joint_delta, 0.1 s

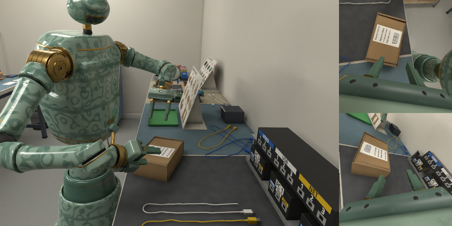R joints 3 52 0 106 129 -66 -99, 455 -276 942, 42 83 -37, 70 -4 71, 60. L joints 73 31 -73 120 104 -90 19, 384 2 972, -1 -47 -88, -100 3 0, 60. Torso joints 326. Base. Camera 713 -922 1340, -27 90 -34, 96 29 2

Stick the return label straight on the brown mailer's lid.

done
